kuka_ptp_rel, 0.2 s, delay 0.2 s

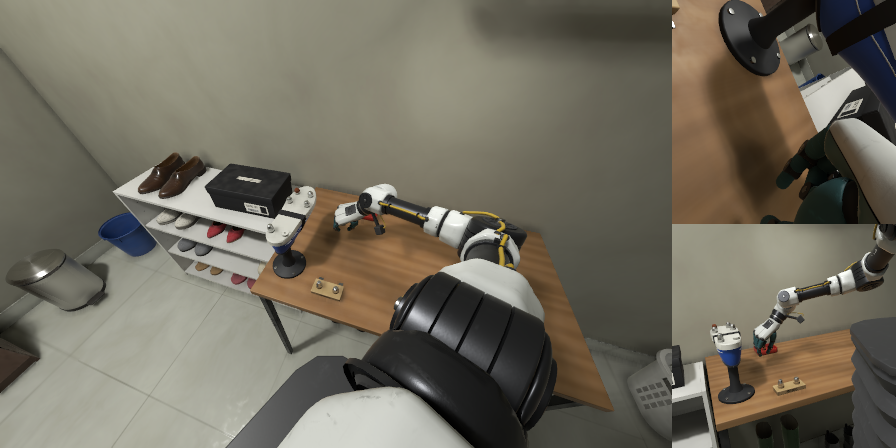R joints -9 66 92 89 -44 -64, 423 -513 63, 25 -20 -95, 67 75 2, 13, tips 15 27 124, 15 67 125, 7 43 74, -10 41 66, -21 40 59. Torso joints 384. Base. Head -47 45. Camera 54 -66 687, 47 -51 -72, -73 -68 1

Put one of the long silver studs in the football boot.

PTP_REL {A1 0.85, A2 -2.07, A3 5.93, A4 -2.11, A5 -7.83, A6 1.16}
GRIP(13.0)
